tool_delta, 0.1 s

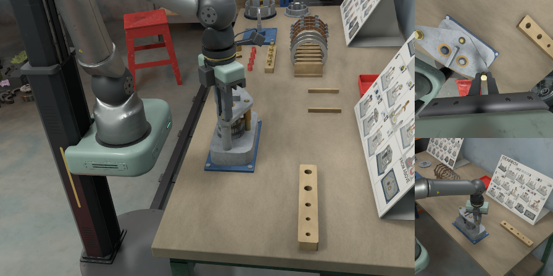R -6 497 860, 0 100 0, 49 0 -87, 13. Camera 638, -5 55 84, 100 9 0

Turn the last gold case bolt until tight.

R500500500500499554487
